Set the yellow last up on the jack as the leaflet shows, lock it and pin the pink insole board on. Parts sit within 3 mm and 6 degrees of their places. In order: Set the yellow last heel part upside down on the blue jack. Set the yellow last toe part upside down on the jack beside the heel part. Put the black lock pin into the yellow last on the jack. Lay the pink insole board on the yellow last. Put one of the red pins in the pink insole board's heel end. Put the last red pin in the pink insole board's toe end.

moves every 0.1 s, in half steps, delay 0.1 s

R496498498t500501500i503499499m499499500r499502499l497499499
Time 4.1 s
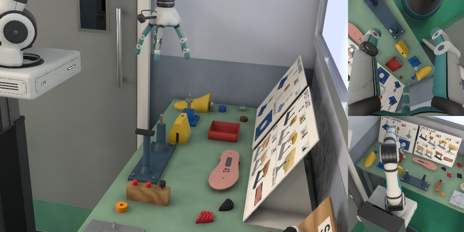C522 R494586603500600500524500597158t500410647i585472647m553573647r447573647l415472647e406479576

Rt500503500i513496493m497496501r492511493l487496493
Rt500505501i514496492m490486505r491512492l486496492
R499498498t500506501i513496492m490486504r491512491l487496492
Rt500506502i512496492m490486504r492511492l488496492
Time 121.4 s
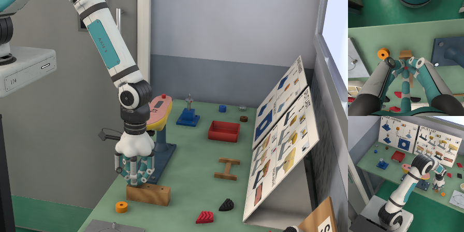C522 R477654506500600500595501531007t500489646i510497646m507509646r492509645l489496644e422511537

R499430503
R499412506
R499396513
R500390522
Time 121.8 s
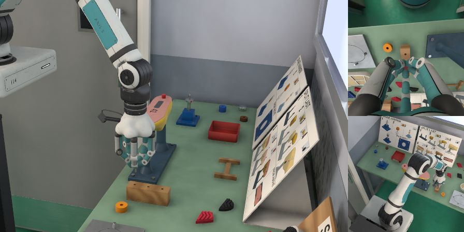C522 R478639507500600499595500531007t500489646i510497646m507510646r492510645l489496644e417504540

R504392534
R508398546
R509406559
R513416571
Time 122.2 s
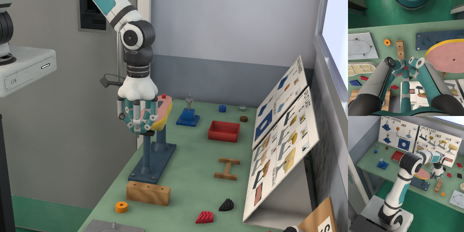C522 R480614517500600499595500531007t500489646i510497646m507509646r492510645l489496644e405490551

R515432585
R516452593r523473470l530510474
R514488590
R512520577
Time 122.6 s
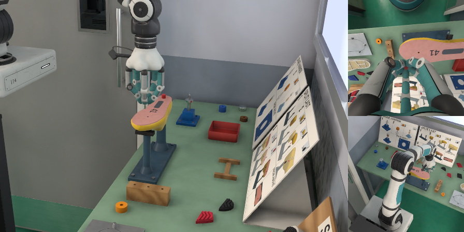C522 R483604536500600499595500531007t500489646i510497646m507509646r492510645l489496644e401486560

R506536544
R500538514
R496528498
R496514498
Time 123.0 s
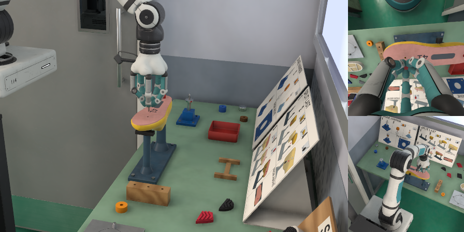C522 R485612542500600499595501531007t500489646i510497646m507509646r492510645l489496644e405488561

R497504499
R497500499
hold
Rm479471470r523473470l530509475
hold
R498500497
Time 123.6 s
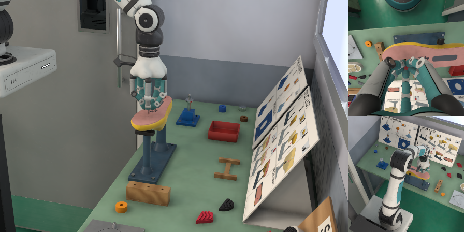C522 R484613542500600499595500531007t500489646i510497646m507509646r492510645l489496644e405489561

R498504497501500502500
R496506498
R496504498
R496504498
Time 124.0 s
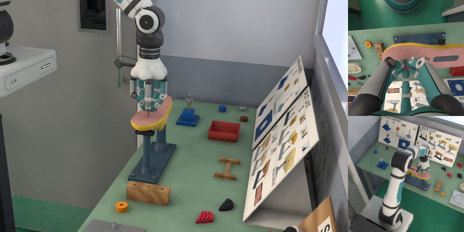C522 R484614542499600500595501531007t500489646i510497646m507509646r492510645l489496644e406489561

R496504498
R497506499
R497508499
R497508499
